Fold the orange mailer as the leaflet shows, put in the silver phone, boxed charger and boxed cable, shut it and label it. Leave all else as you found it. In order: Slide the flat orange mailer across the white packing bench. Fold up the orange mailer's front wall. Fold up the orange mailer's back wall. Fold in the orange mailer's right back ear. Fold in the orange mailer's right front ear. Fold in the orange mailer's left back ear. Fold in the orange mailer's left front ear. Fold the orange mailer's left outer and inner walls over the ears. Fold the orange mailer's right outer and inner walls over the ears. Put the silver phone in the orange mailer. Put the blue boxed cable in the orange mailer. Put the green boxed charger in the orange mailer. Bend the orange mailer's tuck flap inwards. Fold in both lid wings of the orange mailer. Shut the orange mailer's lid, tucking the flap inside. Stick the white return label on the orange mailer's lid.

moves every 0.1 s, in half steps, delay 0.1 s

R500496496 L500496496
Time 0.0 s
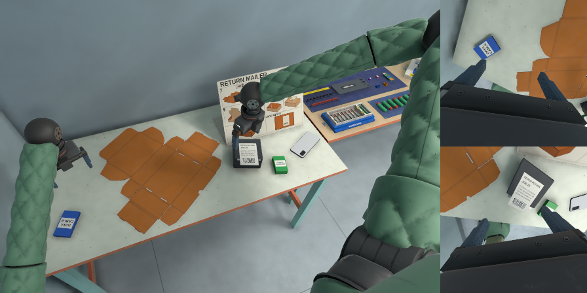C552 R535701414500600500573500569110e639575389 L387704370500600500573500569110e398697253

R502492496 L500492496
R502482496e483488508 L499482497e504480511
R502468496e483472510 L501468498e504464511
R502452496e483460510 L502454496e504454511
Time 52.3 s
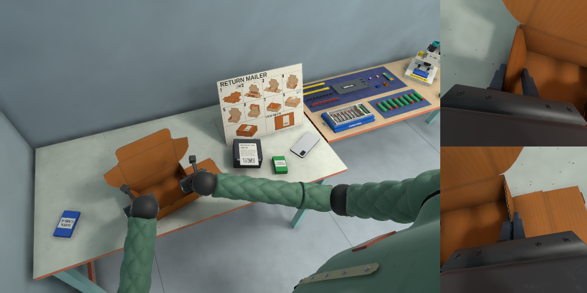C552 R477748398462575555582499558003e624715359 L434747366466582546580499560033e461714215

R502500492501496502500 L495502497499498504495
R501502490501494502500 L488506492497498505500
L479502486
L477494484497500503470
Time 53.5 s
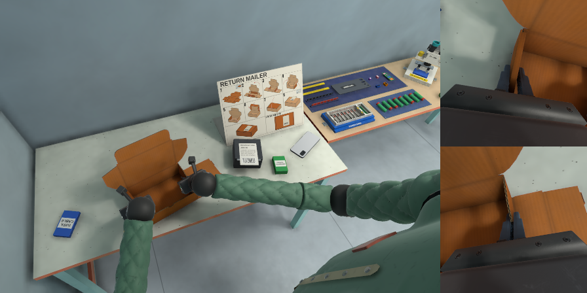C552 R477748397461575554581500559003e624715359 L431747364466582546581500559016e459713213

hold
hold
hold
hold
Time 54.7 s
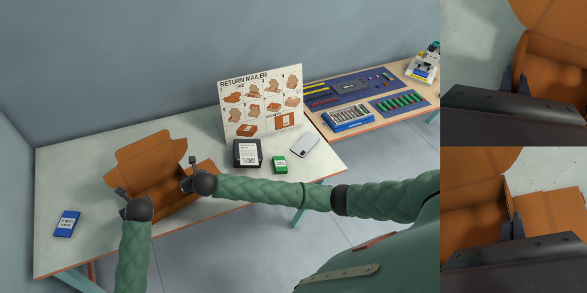C552 R477748397461575554581499559003e624716359 L431747364468582548580497560009e460713212

hold
L499506502501502498505
L498516506498504501500
L498526508497504505500
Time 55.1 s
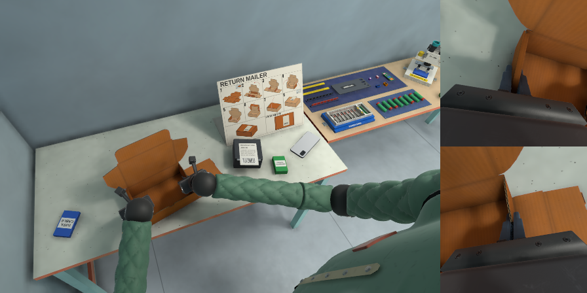C552 R477748397461575554581499559003e624715359 L431747364468582548580497559010e460713212

L495534509494504507500
L495532509495502505500
L495530509498500506510
L495532509499500504507
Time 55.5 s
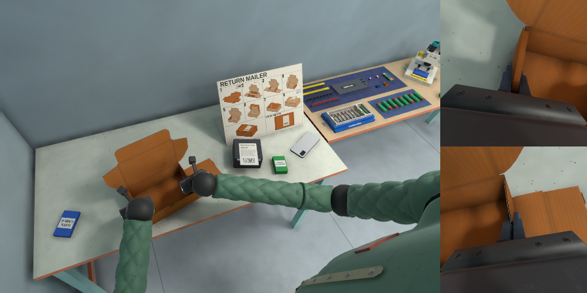C552 R477748397461575554581499559003e624715359 L431749364467582546582502557018e459712214

L495532509
hold
L495526509
L495512511505498503500
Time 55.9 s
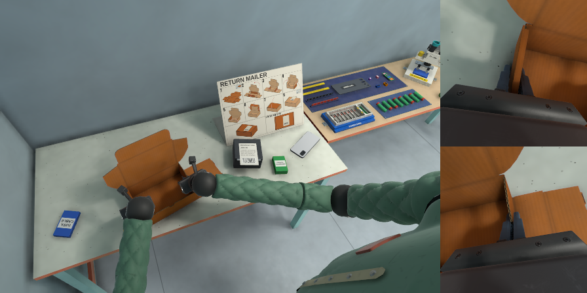C552 R477748397461575554581499559003e623715359 L431750364467584544583502556017e458712215

R503502497501496502527 L497500512508498502483
L497500510508498502500
L498500506
hold
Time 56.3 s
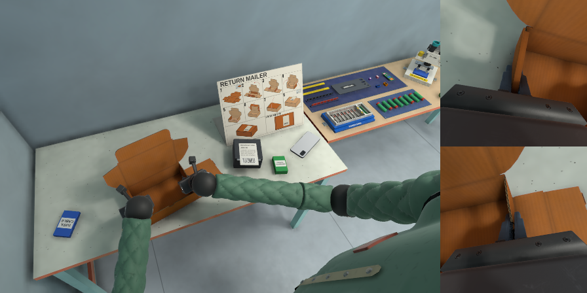C552 R477748397461575554581499559028e624716359 L431749365468583545583501556009e458713215

R504502499501498502500
hold
R507498496
R519476482
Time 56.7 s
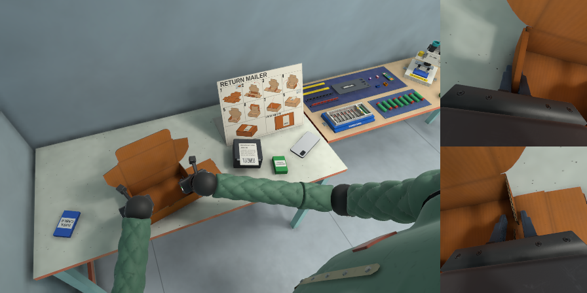C552 R477748397461575553580500560030e625715359 L431749365468583546583501556009e458712215

R534452466
R542436460
R541438461e529498501
R534448468e519496505
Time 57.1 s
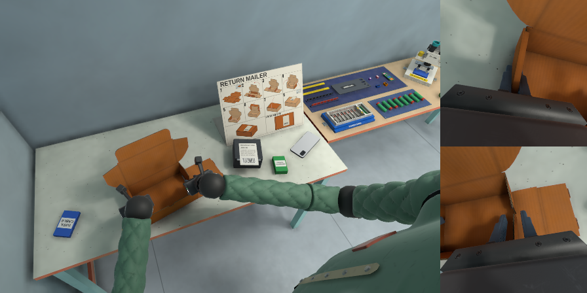C552 R484738390460574554580500560030e630716358 L430749366468583546582501557009e458712215

R522464479
R511484490
R505494497
hold
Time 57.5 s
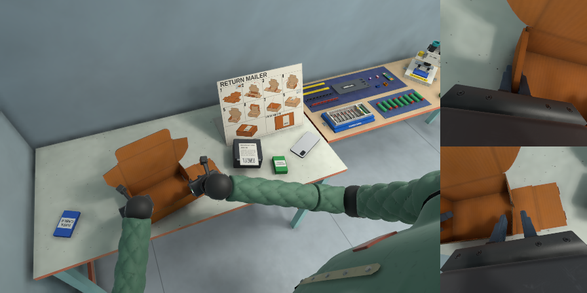C552 R488732386460574554580500560030e633716358 L430749365468583546582501557009e458712215

hold
R544496491500502500494 L502500501506498500500
R586498482 L500500500510498494500
R603500478499502502500e594492490 L502500501512498493500
R598502483499504502500e589488493 L502500501510500492500
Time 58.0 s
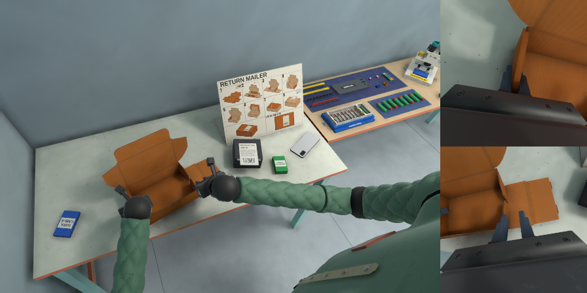C552 R497732384461574554581500559024e642715356 L430749365470583547582497557009e459713214

R582526497500504500500e577486492 L502502501511500490500
R562552515500504500500e562488492 L500502500511500490500
R548572528e548488492
R533572538500502500500e530492498
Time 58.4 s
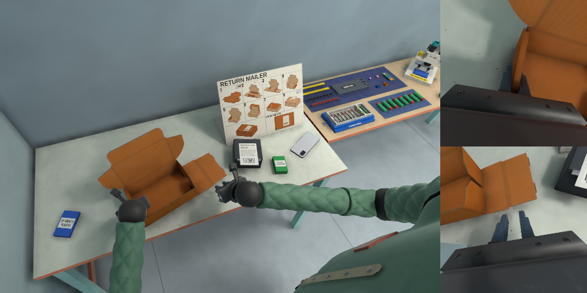C552 R514738383461574555582500557024e660713354 L430749365476582552581488557009e459712212

R502552554500502500500e494494513
R477520564498502501524e470496527
R486478544492500512500e495488526 L502502501501500504500
R510446517486500523500 L502502501497500510500
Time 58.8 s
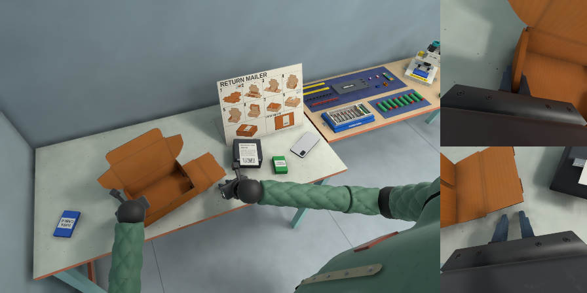C552 R515749395462574555583501556027e662711356 L430749365477582552581487557009e458712212

R501426498483500526500 L504500499497500512500
R472424488483500524512 L506500500496500514500
R445436481483500524500 L504502499496502515500
R432454475486500523500e451516497 L502502501494502513500
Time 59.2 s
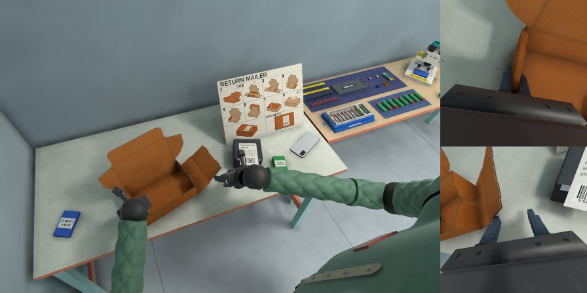C552 R513736396450573547581521555060e666709358 L430749365471583549581494558009e459713214

R425470471486500521500e444520493 L502502501497504510500
R421480470488500522500e440524486
R421496470488500520500
R421510470487500519500
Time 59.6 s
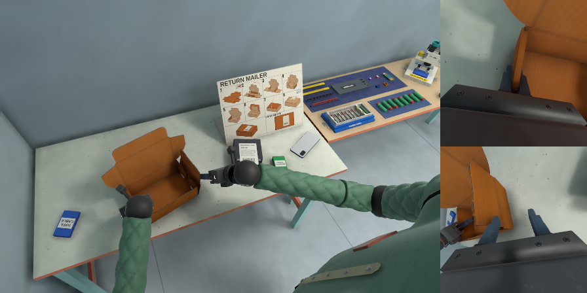C552 R498730391438568539576540551060e655713356 L430749366468583545581500558009e459713215

R425528478487498509500
R428538483492494498493 L504500499503504505500
R450532501501494482500
R473522517508496471484e435486542
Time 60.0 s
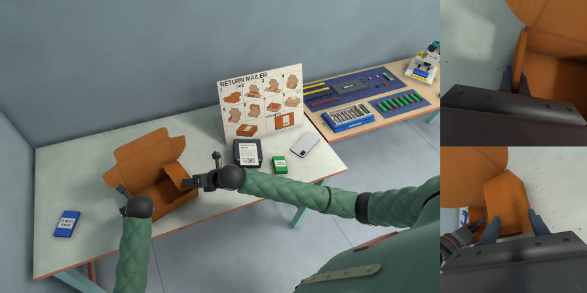C552 R482735386433567532572549549060e642718352 L430749366467583545581501559009e459713216

R484516523513496468500e438482545
R484516523515496469492e438482539
R487522524515498469500
R487526524517498469493
